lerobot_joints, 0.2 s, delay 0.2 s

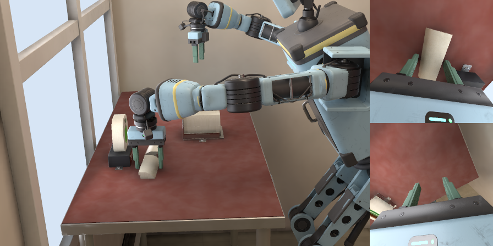R joints 125 69 -78 95 -85 109 -128, 478 -444 1066, 1 1 -100, -41 -91 -1, 56. L joints 119 28 -103 56 -82 82 -68, 655 271 897, 0 0 -100, 100 -8 0, 64. Torso joints 409. Base. Camera 504 1706 1556, 2 -94 -34, -100 -1 -5
{"right_j1.pos": 124.9, "right_j2.pos": 69.1, "right_j3.pos": -78.0, "right_j4.pos": 95.3, "right_j5.pos": -84.6, "right_j6.pos": 108.8, "right_j7.pos": -128.4, "right_grip.pos": 51, "left_j1.pos": 118.7, "left_j2.pos": 27.9, "left_j3.pos": -102.9, "left_j4.pos": 55.8, "left_j5.pos": -81.6, "left_j6.pos": 81.6, "left_j7.pos": -67.6, "left_grip.pos": 58, "t1.pos": 409.0, "forward.pos": 0.0, "left.pos": 0.0, "turn_left.pos": 0.0}

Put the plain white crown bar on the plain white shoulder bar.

{"right_j1.pos": 124.9, "right_j2.pos": 69.1, "right_j3.pos": -78.0, "right_j4.pos": 95.3, "right_j5.pos": -84.6, "right_j6.pos": 108.8, "right_j7.pos": -128.4, "right_grip.pos": 51, "left_j1.pos": 118.7, "left_j2.pos": 27.9, "left_j3.pos": -102.9, "left_j4.pos": 55.8, "left_j5.pos": -81.7, "left_j6.pos": 81.6, "left_j7.pos": -68.1, "left_grip.pos": 37, "t1.pos": 409.0, "forward.pos": 0.0, "left.pos": 0.0, "turn_left.pos": 0.0}
